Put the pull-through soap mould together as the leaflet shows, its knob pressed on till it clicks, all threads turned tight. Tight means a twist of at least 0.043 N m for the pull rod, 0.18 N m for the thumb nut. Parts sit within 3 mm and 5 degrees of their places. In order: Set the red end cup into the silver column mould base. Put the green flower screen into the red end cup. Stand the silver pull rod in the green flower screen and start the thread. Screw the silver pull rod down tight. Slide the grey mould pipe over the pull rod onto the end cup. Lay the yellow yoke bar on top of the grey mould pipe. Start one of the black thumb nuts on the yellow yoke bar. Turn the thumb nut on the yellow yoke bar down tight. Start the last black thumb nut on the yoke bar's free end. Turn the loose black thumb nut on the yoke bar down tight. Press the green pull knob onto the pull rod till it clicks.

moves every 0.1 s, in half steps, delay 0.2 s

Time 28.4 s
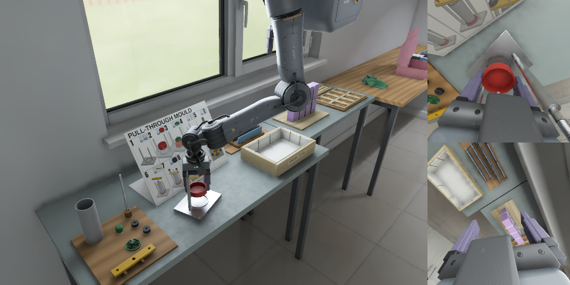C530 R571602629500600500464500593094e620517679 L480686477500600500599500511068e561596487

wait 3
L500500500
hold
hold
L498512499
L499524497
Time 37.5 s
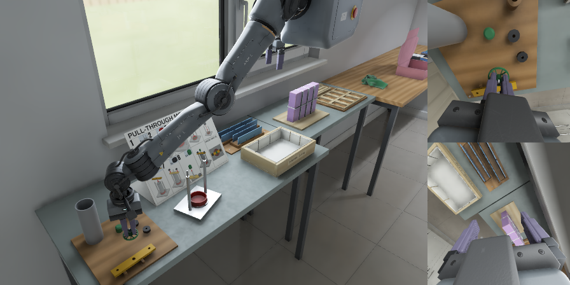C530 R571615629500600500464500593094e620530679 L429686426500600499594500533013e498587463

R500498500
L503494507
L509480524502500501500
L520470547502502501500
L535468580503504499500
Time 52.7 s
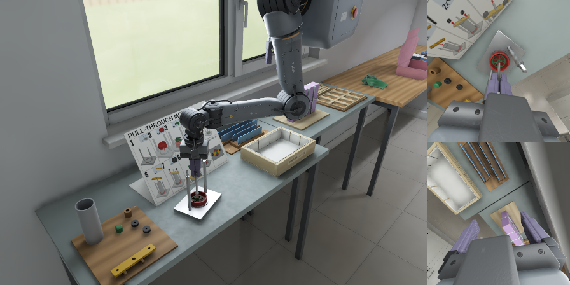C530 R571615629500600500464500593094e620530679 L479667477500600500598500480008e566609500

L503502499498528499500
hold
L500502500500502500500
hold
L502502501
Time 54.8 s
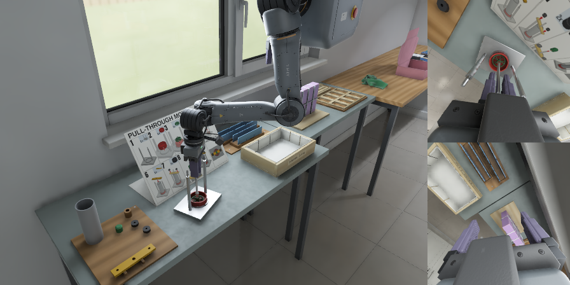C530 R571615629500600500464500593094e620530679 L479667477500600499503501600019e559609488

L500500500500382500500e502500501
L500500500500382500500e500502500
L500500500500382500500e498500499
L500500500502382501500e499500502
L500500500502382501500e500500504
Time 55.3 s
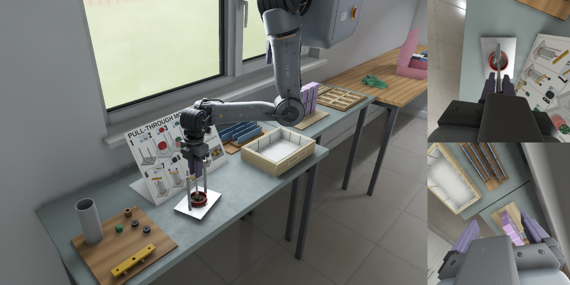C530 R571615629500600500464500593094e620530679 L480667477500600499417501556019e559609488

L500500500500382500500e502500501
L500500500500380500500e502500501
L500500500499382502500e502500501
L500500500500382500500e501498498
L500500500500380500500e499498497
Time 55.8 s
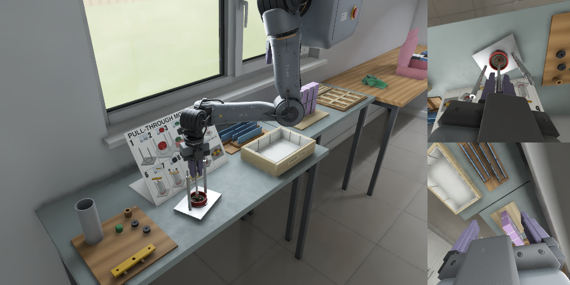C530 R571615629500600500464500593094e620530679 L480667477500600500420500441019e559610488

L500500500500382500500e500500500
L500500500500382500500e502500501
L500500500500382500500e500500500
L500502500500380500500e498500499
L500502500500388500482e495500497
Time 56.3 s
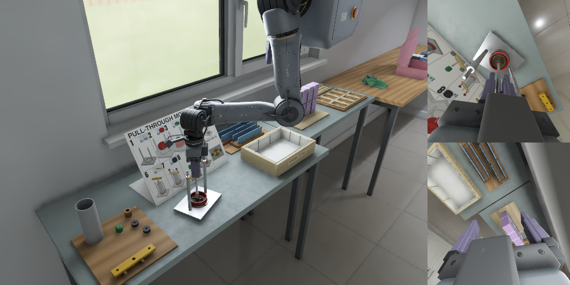C530 R571615629500600500464500593094e620530679 L480667477500600500507500400019e559610488

L500502500500432500500
L500502500500476500500
hold
hold
hold
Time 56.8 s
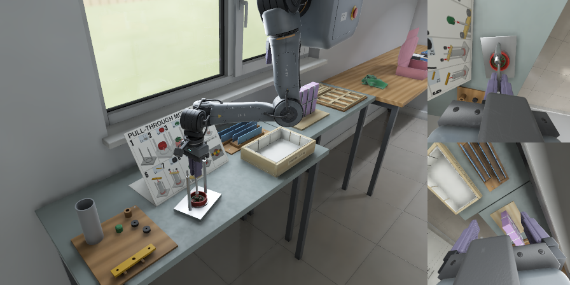C530 R571615629500600500464500593094e620530679 L480667477500600500574500433008e558610487

L501502498500510500500
L503504499500550500500
L503506499498594499500
L502506501498616499500
L503506499500622500500
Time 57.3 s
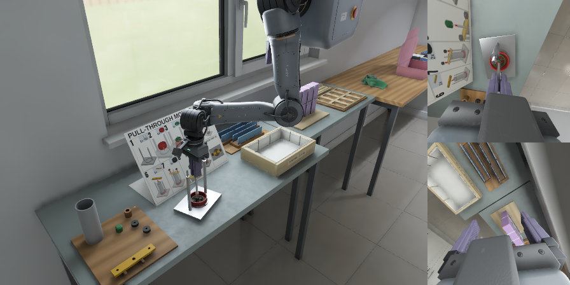C530 R571615629500600500464500593094e620530679 L480667477500600500563500422008e559610489

L503506499500622500500
L502506501500620500500
L502506501500620500500
L502506501500622500500
L502506501500622500500
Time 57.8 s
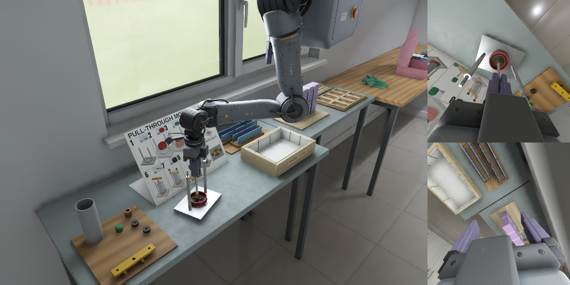C530 R571615629500600500464500593094e620530679 L480667477500600500460500408008e564609496

L502506501500622500500
L502506501500620500500e501498505
L502506501500620500500e498500496
L502506501500622500500
L503506502500622500500e502500501
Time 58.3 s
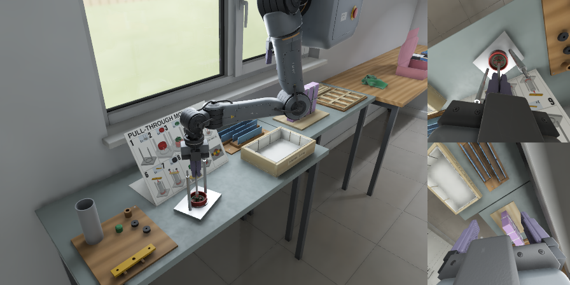C530 R571615629500600500464500593094e620530679 L480668477500600500400500496008e566609500

L503506502500622500500
L502506501499622497500e500500500
L502506501498620499500e499500497
L503506499501620498500e497500501
L503506499500622500500e499500497
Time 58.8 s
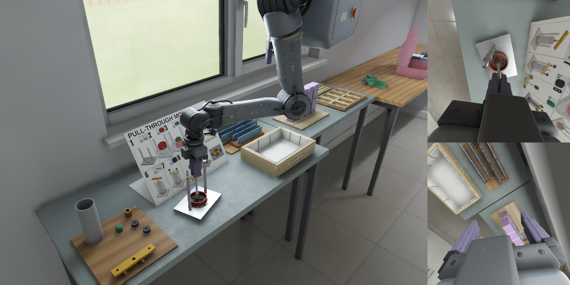C530 R571615629500600500464500593094e620530679 L479668477500600500453500588008e566609500

L504506500500622500500
L504506500498622499500e501500498
L503506499498620499500e499500495
L503506499499620497500e498500499
L502506501498620499500e500500500
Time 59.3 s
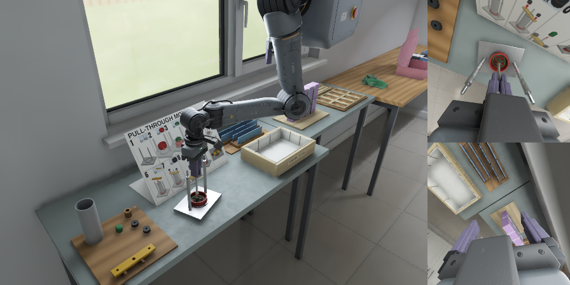C530 R571615629500600500464500593094e620530679 L480668477499600500559500581008e566609500

L503506499500622500500e500500500
L503506499500622500500e500500500
L503506499500622500500e502500501
L503506499500614500511
L502504501498574499500e501500498
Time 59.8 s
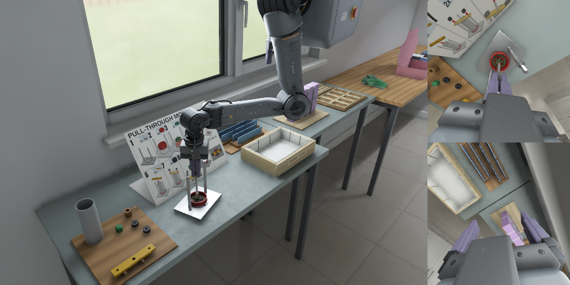C530 R571615629500600500464500593094e620530679 L480668477500600500598500482008e565609500

L500502500498530499500
hold
hold
L502502501500502500500
hold
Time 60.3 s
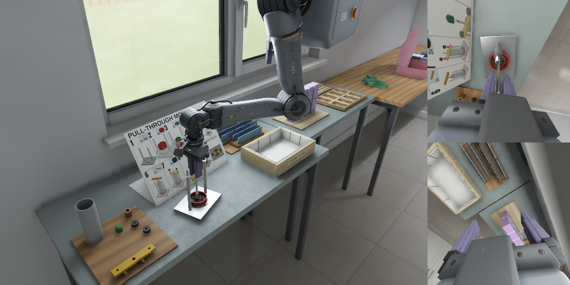C530 R571615629500600500464500593094e620530679 L479668477500600500574500433019e566609499

hold
hold
L500500500500450500500
L500498500500400500500
L500498500500384500500
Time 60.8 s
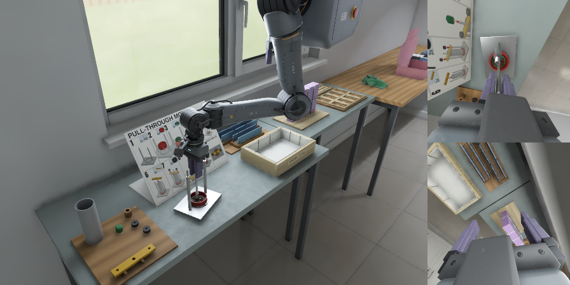C530 R571615629500600500464500593094e620530679 L480668477500600500577500436019e566609500

L500500500500384500500
L500500500500382500500
L500500500500382500500
L498500499500382500500
L500500500500382500500
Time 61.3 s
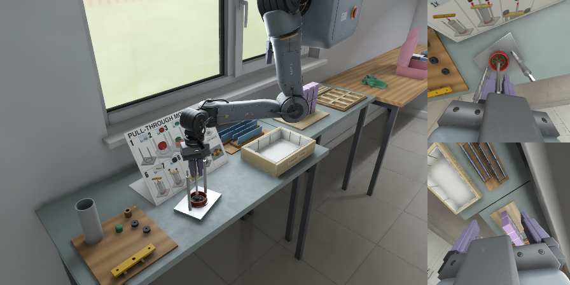C530 R571615629500600500464500593094e620530679 L480667477500600500592500540019e563609495

L500500500500382500500
L500500500500382500500
L500500500500384500500e494500487
L500500500500382500500e501500498
L502502501500382500500e502500501
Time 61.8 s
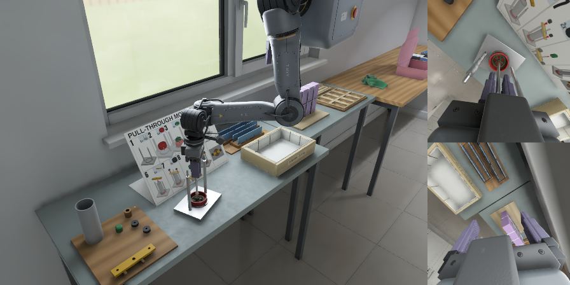C530 R571615629500600500464500593094e620530679 L480667477500600500504500600019e559610489

L500500500500382500500e501500503
L498500499500382500500e501500503
L500500500500380500500e500500500
L500500500502380501500e498500499
L500500500502382501500e500500500
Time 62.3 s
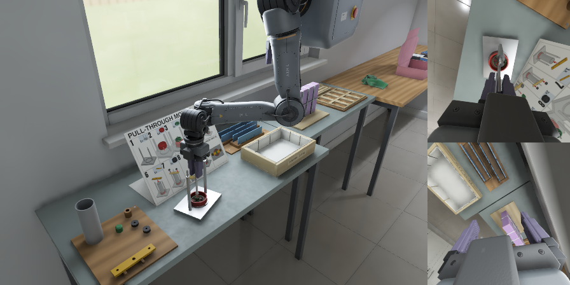C530 R571615629500600500464500593094e620530679 L480668477500600499412500547019e559609489

L499500502500382500500e502500501
L500500500500382500500e502498501
L500500500500380500500e501500503
L500500500500380500500e501500503
L500500500500382500500e502500501
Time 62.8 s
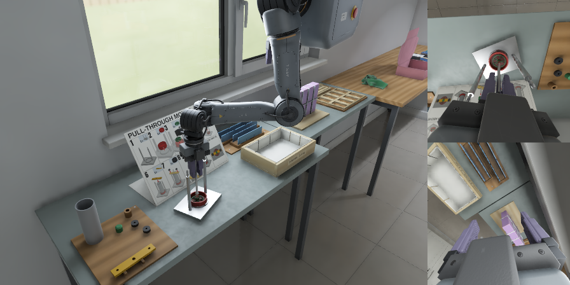C530 R571615629500600500464500593094e620530679 L480668477500600500419500441019e559610488

L500500500499382502500e500500500
L500500500499382502500e499500497
L500500500500382500500e500498500
L500502500500382500500e497500498
L500502500500390500482e496500500
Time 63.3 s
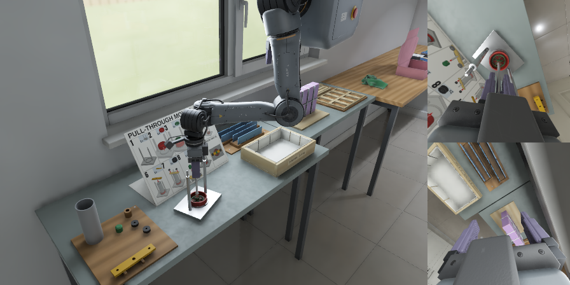C530 R571615629500600500464500593094e620530679 L480668477500600500529500404019e559610489

L500502500500430500500
L502502501500474500500
hold
hold
hold
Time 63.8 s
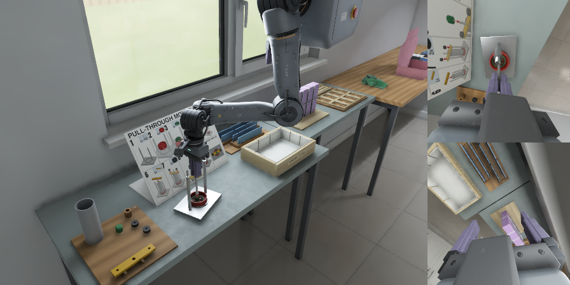C530 R571615629500600500464500593094e620530679 L480668477500600500574500433008e558610488

L500502500500510500500
L502504501500550500500
L502506501500596500500
L502506501500616500500
L502506501500620500500
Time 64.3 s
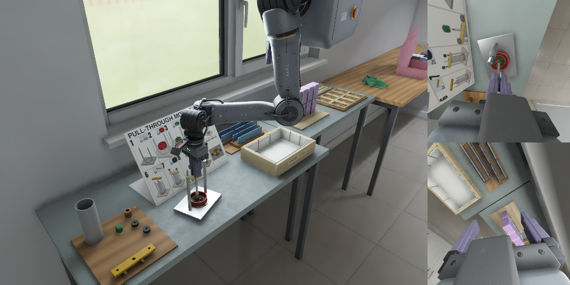C530 R571615629500600500464500593094e620530679 L480668477500600500546500411008e560610491

L502506501500620500500
L502506501500622500500
L502506501500622500500
L502506501500620500500
L502506501498620499500
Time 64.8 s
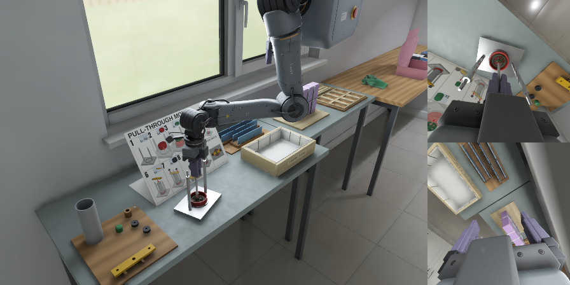C530 R571615629500600500464500593094e620530679 L480668477500600500449500414008e564609496

L502506501500622500500e504500509
L503506499500622500500
L502506501498620499500e501500503
L502508501500620500500e500500500
L502508501501622498500e498500499
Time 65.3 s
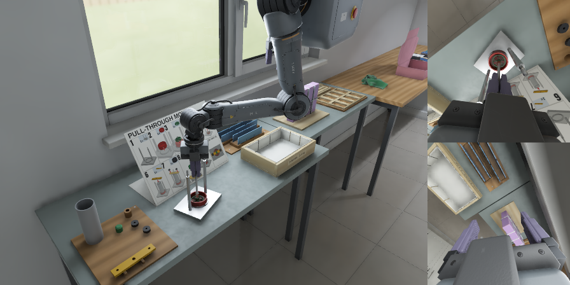C530 R571615629500600500464500593094e620530679 L480668477500600500400500508008e566609500

L502506501498622499500e500500500
L503506502500622500500e501498503
L502506501500622500500e500500500
L502508501500620500500
L502508501500620500500e501500503
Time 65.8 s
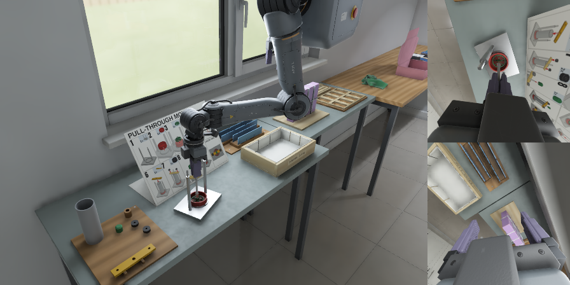C530 R571615629500600500464500593094e620530679 L480668477500600500464500593008e566609500

L503506502500620500500e500500496
L503506499500622500500e499500502
L502508501500622500500
L502508501500622500500e500500504
L503506502498620499500e500500496
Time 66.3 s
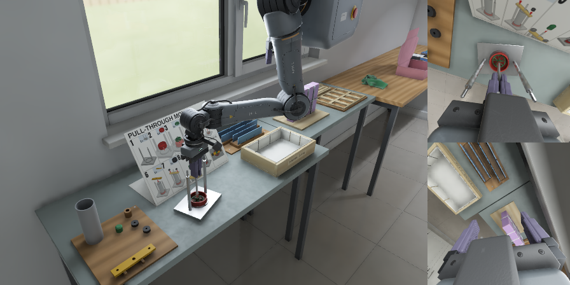C530 R571615629500600500464500593094e620530679 L480668477500600500568500574008e566609500

L503506499500620500500e500500504
L502508501500620500500e501500503
L502508501500622500500e499500502
L502506501500614500511e501500503
L502504501500574500500
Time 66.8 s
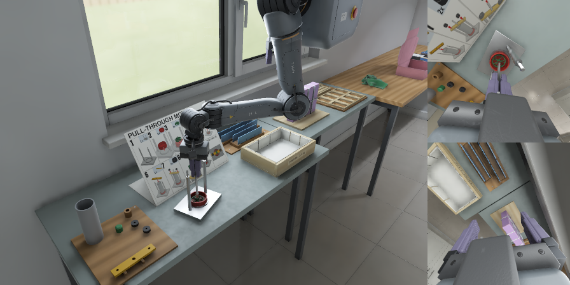C530 R571615629500600500464500593094e620530679 L479668477500600500596500472008e566609500

L503502499500530500500
hold
L500502500
L500502500500502500500
hold
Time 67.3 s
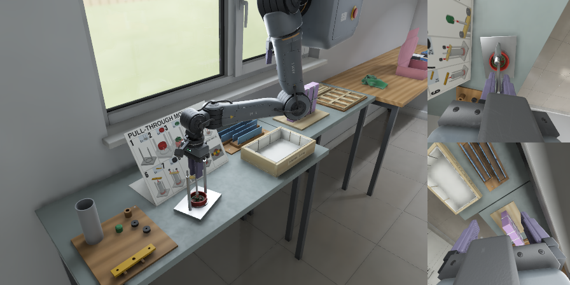C530 R571615629500600500464500593094e620530679 L480668477500600500574500433019e566609500

hold
hold
L500500500500450500500
L500500500500400500500
L500498500500384500500
L500498500500384500500
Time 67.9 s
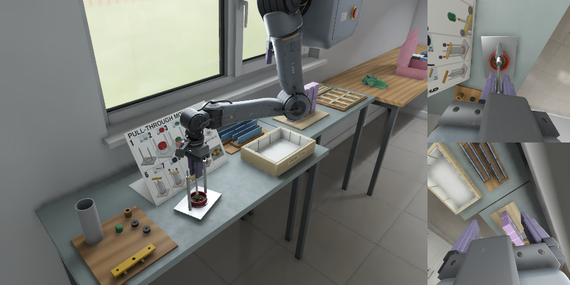C530 R571615629500600500464500593094e620530679 L480668477500600500583500444019e565609499

L500500500500382500500
L500500500500382500500e480502471
L498500499500382500500
L498500499500382500500
L499500502500382500500
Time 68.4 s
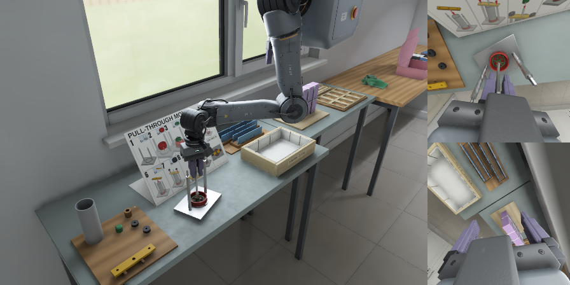C530 R571615629500600500464500593094e620530679 L480668477500600500587500550019e562609493

L502500501500382500500e493500489
L500500500500382500500e502500501
L502502501500382500500e502500504
L500500500500382500500e501500503
L500500500502382501500e501500503
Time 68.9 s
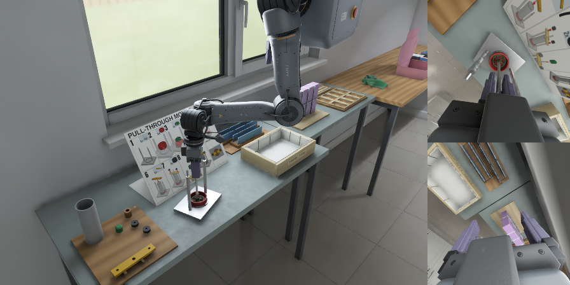C530 R571615629500600500464500593094e620530679 L480668477500600499492501600019e559610489

L500500500502380501500e499502502
L500500500500380500500e500500500
L498500499500382500500e502500501
L500500500500382500500e502500504
L500500500500382500500e498500499
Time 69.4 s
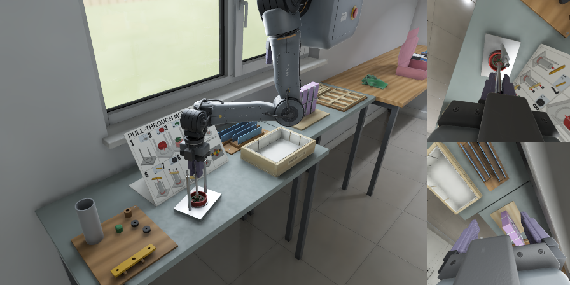C530 R571615629500600500464500593094e620530679 L480668477500600500407500536019e559610489

L500500500500382500500e498500499
L500500500500380500500e500500500
L500500500500380500500e500500500
L500500500499382502500e502500501
L500500500499382502500e502500501
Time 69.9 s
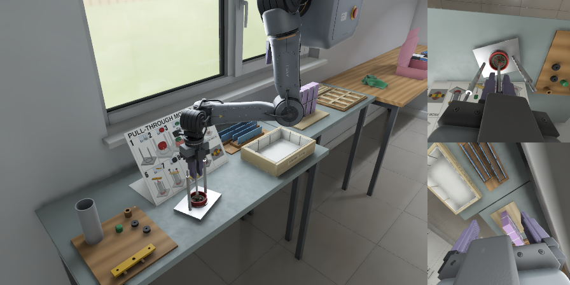C530 R571615629500600500464500593094e620530679 L480668477500600500427500432019e559610489

L500500500500382500500e502500501
L500500500500382500500e498500499
L500500500500380500500e495500497
L500502500500388500482e496500500
L500502500500432500500
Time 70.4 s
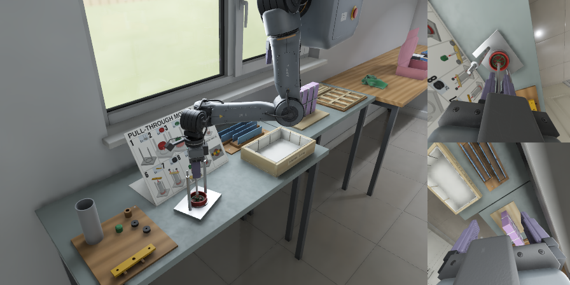C530 R571615629500600500464500593094e620530679 L480668477500600500529500404019e559610489

L502502501500476500500
hold
hold
L500502500
L500502500500510500500
